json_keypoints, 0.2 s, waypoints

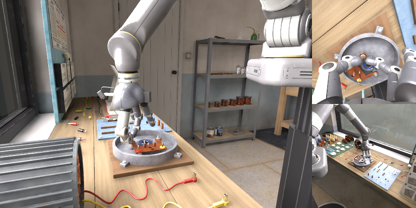R 543 258 49, -1 -6 -100, -6 -100 6, 9, tips 0 -18 158, 30 110 167, 0 14 160, -30 117 164. Base. Camera 339 792 286, 23 -95 -22, -97 -23 0
{"arm": {"points": [543.5, 265.3, 169.1, 543.6, 272.6, 48.4, 541.9, 244.0, 50.1], "thumb": [0.0, -17.9, 158.1], "index": [30.3, 110.5, 167.4], "middle": [0.0, 14.1, 160.2], "ring": [-30.3, 117.2, 163.6]}, "base": [0.0, 0.0, 0.000]}

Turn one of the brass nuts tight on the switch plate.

{"arm": {"points": [540.4, 264.2, 169.6, 537.4, 271.8, 49.0, 548.5, 245.2, 50.5], "thumb": [0.0, -17.5, 158.0], "index": [30.3, 120.8, 160.2], "middle": [0.0, 14.2, 160.1], "ring": [-30.3, 122.7, 158.5]}, "base": [0.1, 0.0, 0.000]}
